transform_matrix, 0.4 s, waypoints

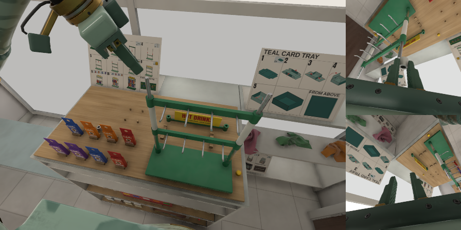R 443 -404 514, 28 31 -91, -84 53 -7, 30. L 385 159 430, 28 -36 -89, 79 61 0, 17. Base. Head 12 50. Camera 110 16 618, 63 13 -77, 21 -98 0
right matrix: -0.461 -0.843 0.277 0.443 -0.786 0.533 0.313 -0.404 -0.412 -0.073 -0.908 0.514; gripper: 0.030
left matrix: -0.547 0.790 0.277 0.385 0.705 0.613 -0.357 0.159 -0.452 0.000 -0.892 0.430; gripper: 0.017
base: 0.000 0.000 0.000
head: 0.209 0.871

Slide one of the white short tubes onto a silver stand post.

right matrix: -0.461 -0.843 0.277 0.444 -0.786 0.533 0.314 -0.405 -0.412 -0.073 -0.908 0.514
left matrix: -0.546 0.790 0.278 0.389 0.704 0.613 -0.358 0.140 -0.453 0.000 -0.891 0.412; gripper: 0.000
